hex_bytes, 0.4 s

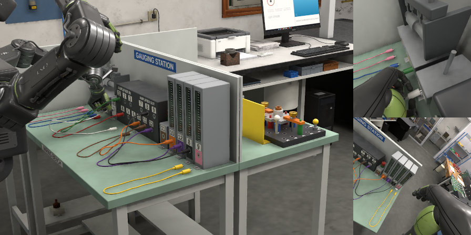R -232 270 1431, 0 100 0, 85 0 53, 96, tips 15 -12 123, 21 106 124, 4 106 125, -13 107 122, -28 104 102. L -305 676 2149, 41 91 6, 54 -19 -82, 8, tips 14 -31 106, 18 -62 109, 6 -45 63, -10 -43 56, -22 -42 51. Base. Camera 710, -1 31 95, 100 3 0

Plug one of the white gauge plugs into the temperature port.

8048007FF8008008000008008008008008008008008008008008008008008008007EE8048147D8962846ED981D7F98007FF7FB7F480081686B802810855801815829800800800
